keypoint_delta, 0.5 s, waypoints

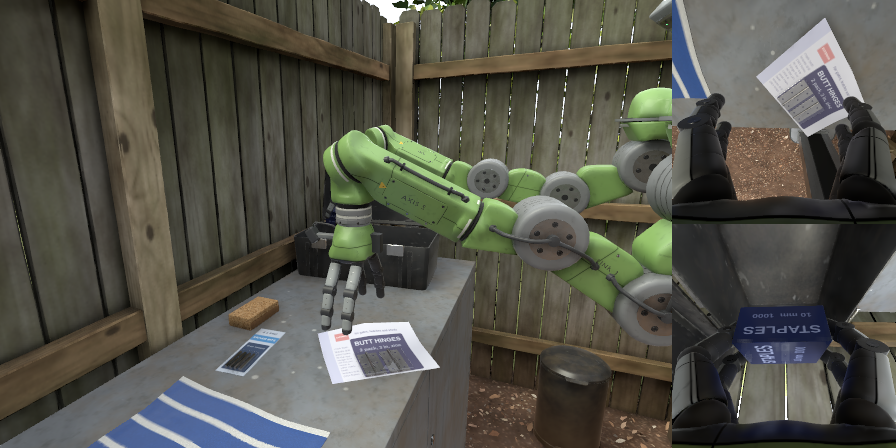R 5 253 1183, -46 86 20, -39 0 -92, 78, tips 18 -49 147, 18 46 146, -18 46 146, -18 -48 146. L 26 301 642, 0 100 0, 45 0 89, 126, tips 18 74 147, 18 -74 147, -18 -74 147, -18 74 147. Camera 427, -1 23 97, 100 3 0

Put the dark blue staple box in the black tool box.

R500589499495500487507500515t500528496i500456489m500456489r500548488 L500500500500500500500500500
